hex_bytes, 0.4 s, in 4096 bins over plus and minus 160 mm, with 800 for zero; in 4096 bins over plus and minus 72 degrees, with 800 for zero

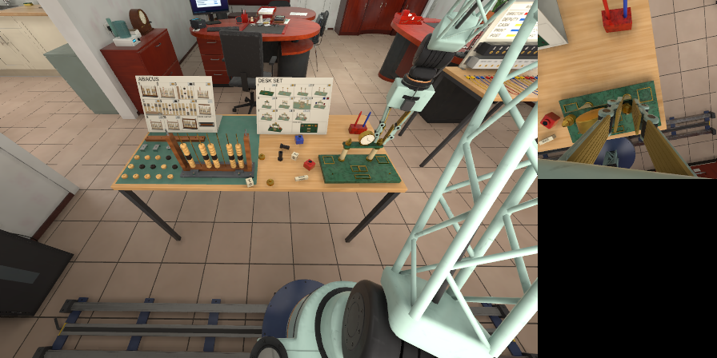R 519 531 660, 0 100 0, 94 0 -33, 23. Base. Camera 1447, 0 79 62, 100 0 0

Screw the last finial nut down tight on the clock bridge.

7FD81F8028007FD98DE58800800800
